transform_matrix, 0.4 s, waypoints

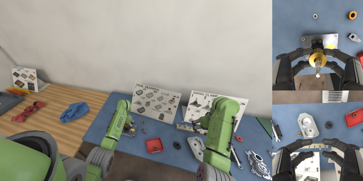R 485 -306 230, 0 0 -100, 0 100 0, 22, tips 18 -19 131, 18 19 130, -18 19 130, -18 -19 131. L 485 196 79, 0 0 -100, -11 -99 0, 23, tips 18 21 130, 18 -19 131, -18 -20 131, -18 20 131. Base. Camera 114 21 835, 72 18 -67, 24 -97 0
right matrix: -1.000 0.000 -0.002 0.485 0.000 1.000 0.000 -0.306 0.002 0.000 -1.000 0.230; gripper: 0.022; thumb: 0.018 -0.019 0.131; index: 0.018 0.019 0.130; middle: -0.018 0.019 0.130; ring: -0.018 -0.019 0.131
left matrix: 0.994 -0.114 0.001 0.485 -0.114 -0.994 -0.001 0.196 0.001 0.001 -1.000 0.079; gripper: 0.023; thumb: 0.018 0.021 0.130; index: 0.018 -0.019 0.131; middle: -0.018 -0.020 0.131; ring: -0.018 0.020 0.131
base: 0.000 0.000 0.000

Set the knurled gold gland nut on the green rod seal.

right matrix: -1.000 0.000 -0.001 0.485 0.000 1.000 0.000 -0.307 0.001 0.000 -1.000 0.230; thumb: 0.018 -0.020 0.131; ring: -0.018 -0.019 0.130
left matrix: 0.845 -0.535 0.000 0.484 -0.535 -0.845 0.001 0.194 -0.001 0.000 -1.000 0.079; gripper: 0.026; thumb: 0.018 0.023 0.130; index: 0.018 -0.020 0.131; middle: -0.018 -0.021 0.131; ring: -0.018 0.022 0.131
